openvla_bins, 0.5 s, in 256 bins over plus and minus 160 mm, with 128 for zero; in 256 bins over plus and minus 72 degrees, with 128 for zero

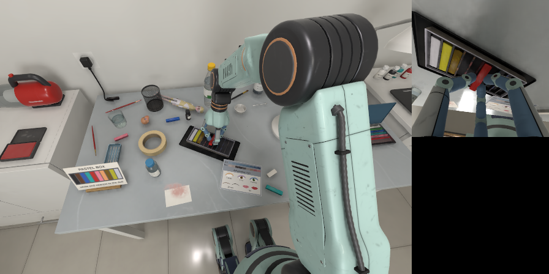R 32 10 722, -9 76 64, 91 32 -25, 14, tips 0 -17 146, 11 9 144, -11 9 144. Base. Head -10 56. Camera 635, 0 -56 -83

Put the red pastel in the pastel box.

128 128 128 128 128 128 54 128 118 130 138 133 131 120 133 130 128 128 128 128 128
